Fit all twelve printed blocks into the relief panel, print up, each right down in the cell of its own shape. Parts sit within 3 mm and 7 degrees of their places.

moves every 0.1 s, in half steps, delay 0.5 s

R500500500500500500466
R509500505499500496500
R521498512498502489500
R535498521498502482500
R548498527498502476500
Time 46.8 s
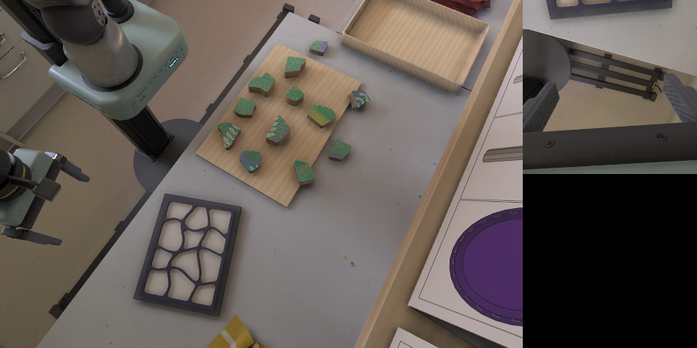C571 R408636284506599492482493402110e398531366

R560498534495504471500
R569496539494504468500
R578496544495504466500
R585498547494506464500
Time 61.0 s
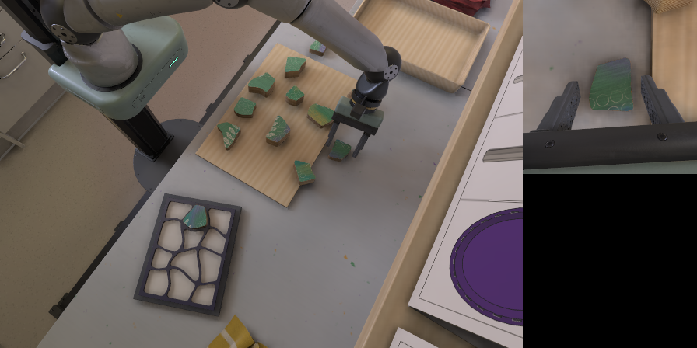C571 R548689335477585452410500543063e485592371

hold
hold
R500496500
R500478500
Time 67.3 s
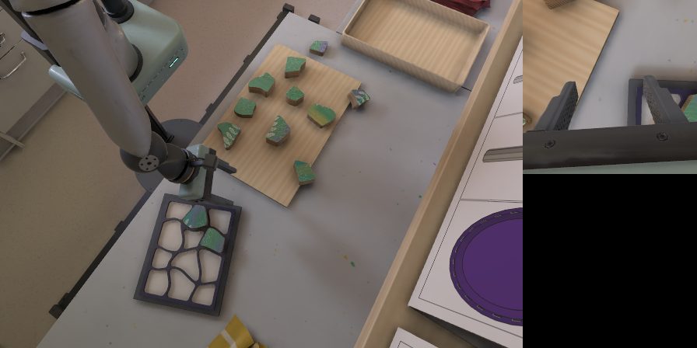C571 R480671310557582500500500400068e431543350

R541500599502470494500
R541500599503470497500
R541500601503468497500
R539500601504468495500
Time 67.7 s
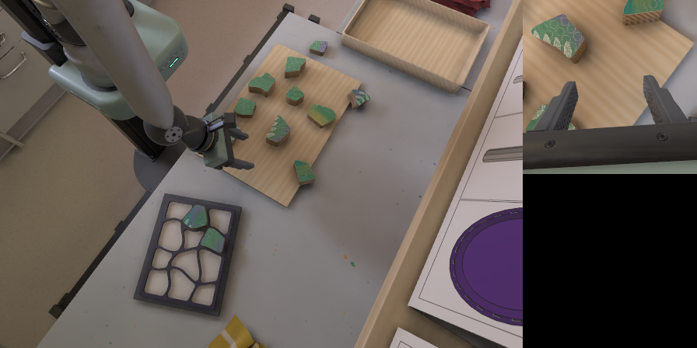C571 R489671333558580515524500403068e434542356

R539500601504468495500
R541498601504468495500
R541500599504468495500
R540500599503470497500
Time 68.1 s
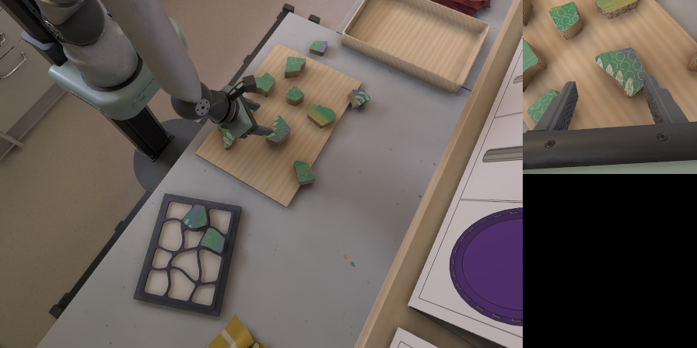C571 R499671355556578529547500411068e439543360

R538500596503470497500
R533504586503472497500
R529510569503478497500
R518516545503486499500
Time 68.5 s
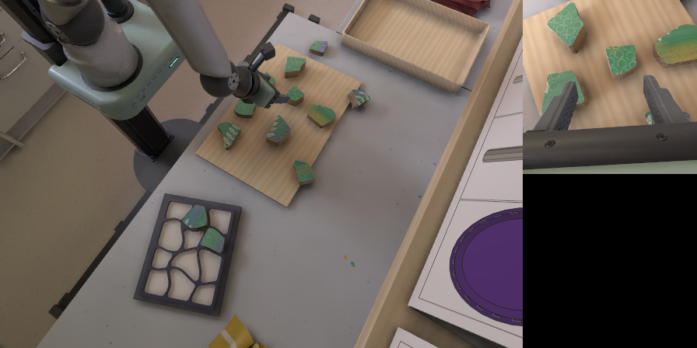C571 R508671377549575544567500426068e445545365

R508520524503492499500
R504514508
hold
hold
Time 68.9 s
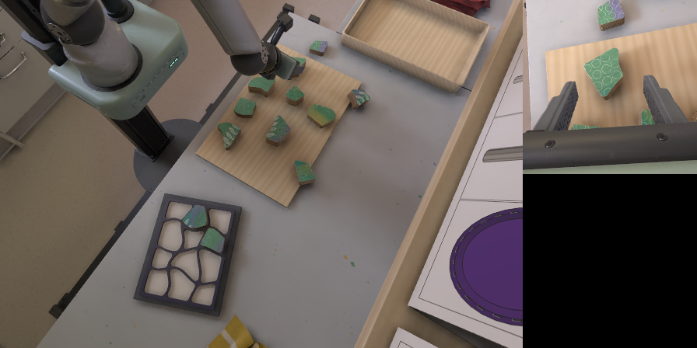C571 R516672397540573556581500442068e453549369

R507508511
R514520522500502500500
R511532517
R502536505
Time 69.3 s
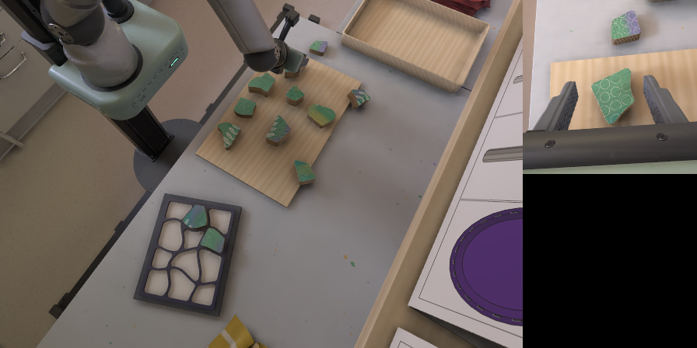C571 R518675402537572559584500446068e456552368

R500528500
R500516500
R500508500
hold
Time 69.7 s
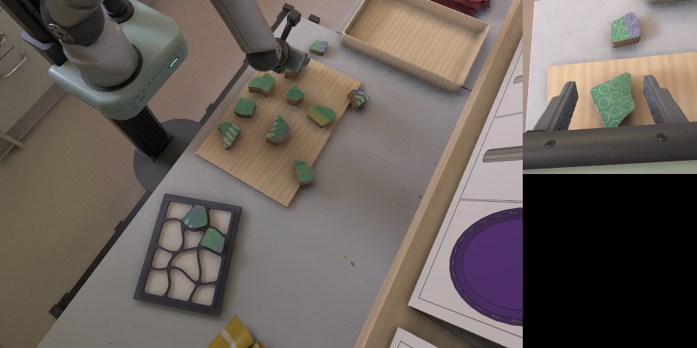C571 R520678405538572559584500446068e460555368

hold
hold
R500500500500500500468
hold
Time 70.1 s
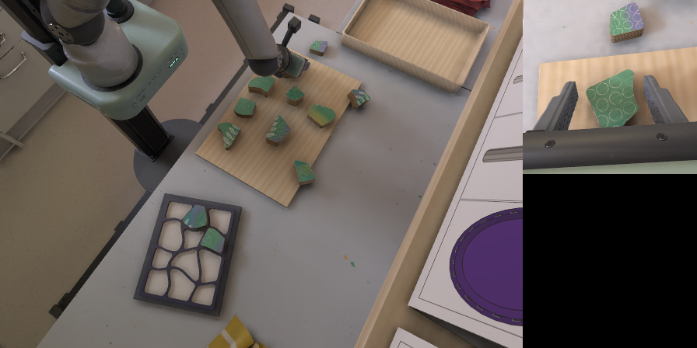C571 R520684405538572558584500446068e463558367

hold
hold
R500490500
R499470497
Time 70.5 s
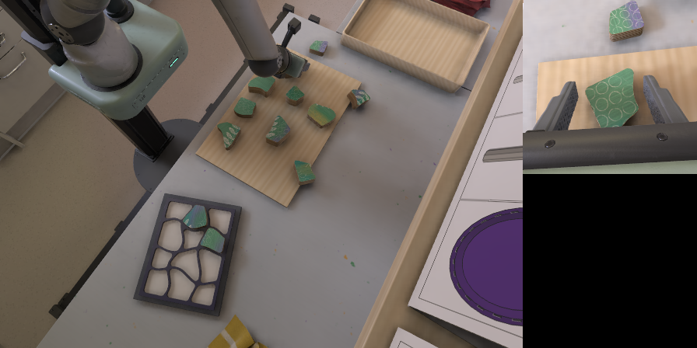C571 R520684405538572558584500446053e463558367

R495454485500506500500
R485450463500516500500
R475454438500524500500
R469464419500530500500
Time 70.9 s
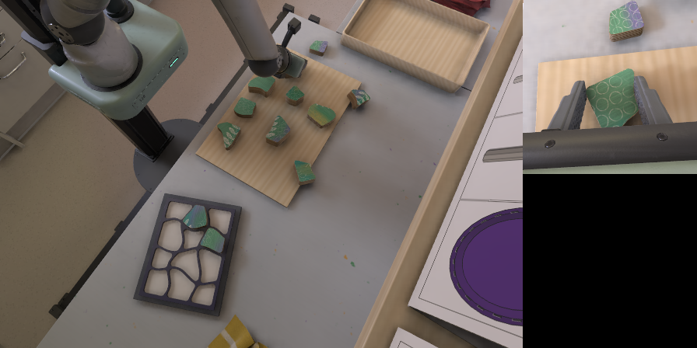C571 R520683405538572558584500446049e462558368

R465480412500534500500
R465492407499534502500
R465496407499534502500
R465498407500536500500
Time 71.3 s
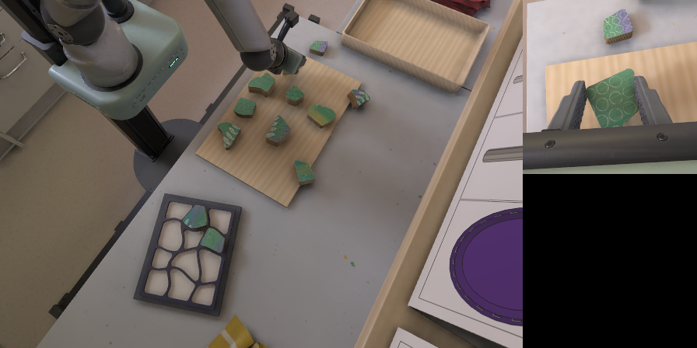C571 R517673397544572554577500437049e452549368

R464500409500536500500
R464500409500536500500
R462500408500536500500
R463500406500536500500
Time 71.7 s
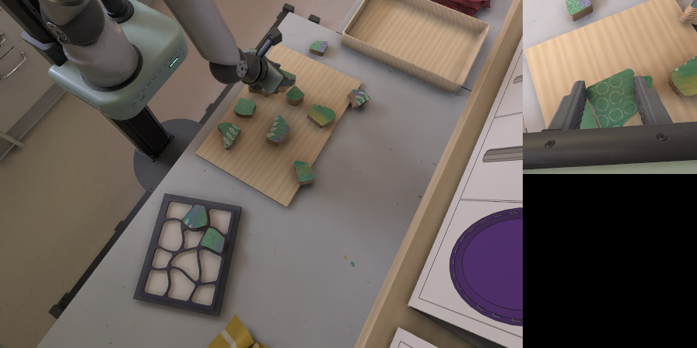C571 R509670377556572540558500419049e443544364

R465500407498534499500
R465500407498534499500
R463500406500536500500
R463500406500536500500
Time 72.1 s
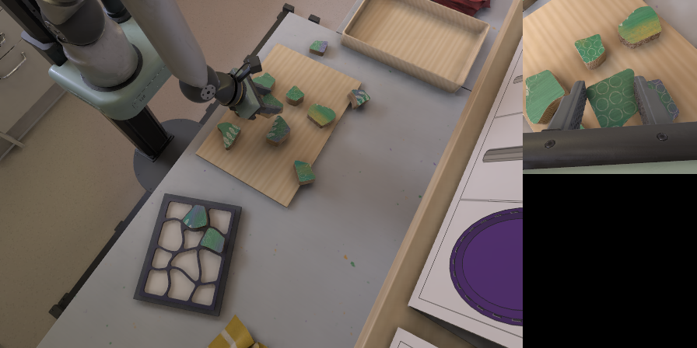C571 R500670357565572524534500406049e437542360

R462500408500536500500
R462500408499536502500
R463500406499536502500
R463500406500536500500
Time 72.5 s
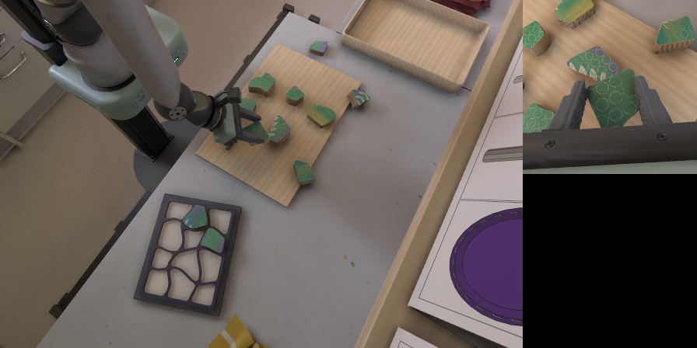C571 R492670336569572505507500400049e434542356

R462502408498536499500
R462504408498536499500
R466510416500532500500
R468520427500528500500
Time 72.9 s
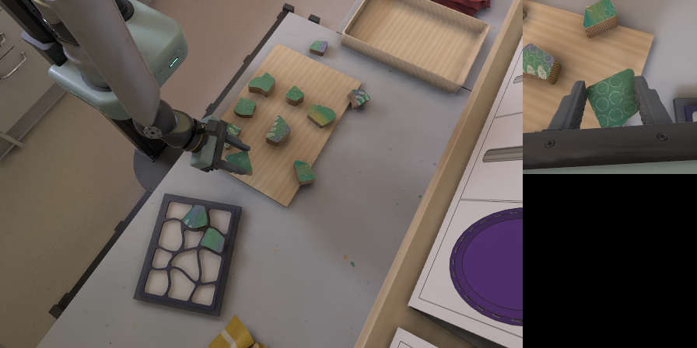C571 R484670315568572486480500402049e431542352

R478526448500520500500
R489528471499512502500
R496522488
hold
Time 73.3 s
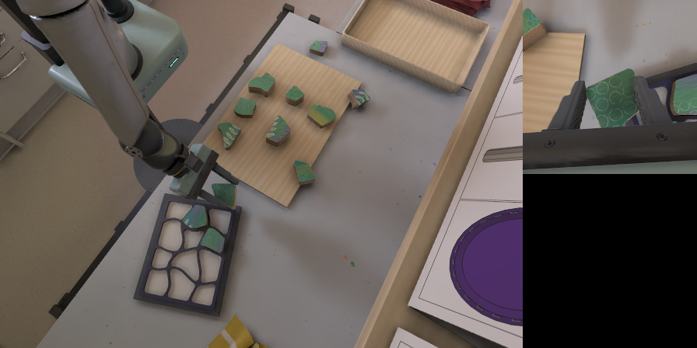C571 R475671295562572469455500411049e431545346

hold
hold
R500510500
R500520500499500497500
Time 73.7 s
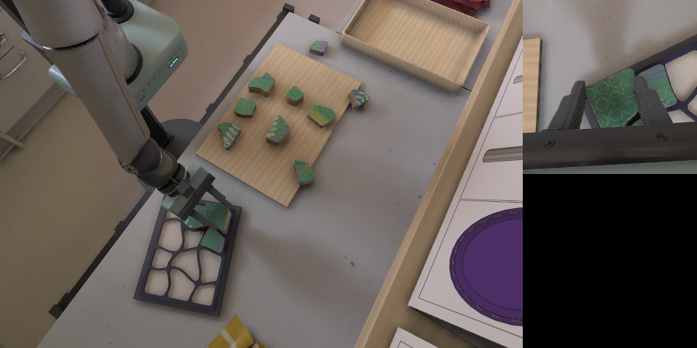C571 R472676287558572462446500416049e435549341

R500522500
R500520500
R500514500
R500512500
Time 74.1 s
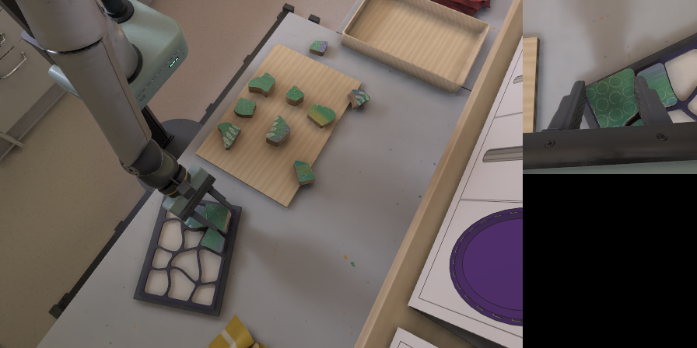C571 R472677288558572462446500416049e436550341

hold
hold
R500500500
hold
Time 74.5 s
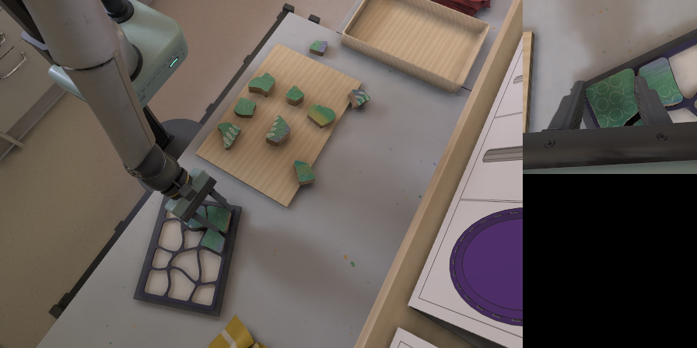C571 R472682287559571462446500416049e439554338

R500500500500500500537
hold
hold
hold
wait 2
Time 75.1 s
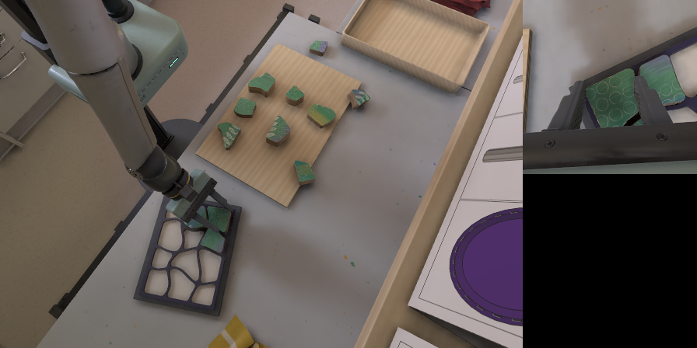C571 R472683287559571462446500416049e439554337

R500482500
R504462506500498500500
R519454524500490500500
R536456542500482500500
R553468561500476500500
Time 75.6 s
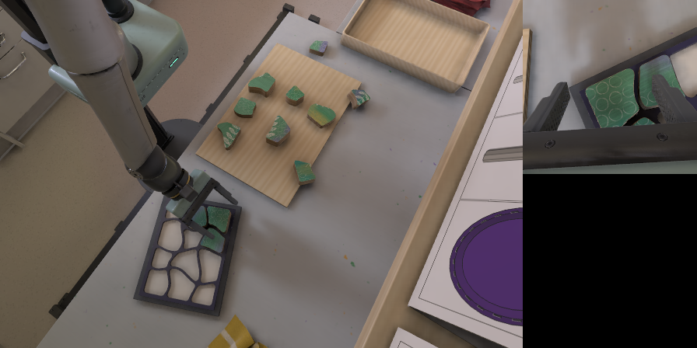C571 R472683287559571462446500416086e439554337

R563482575500470500500
R568492579502468501500
R568498579502468501500
R568500579500468500500
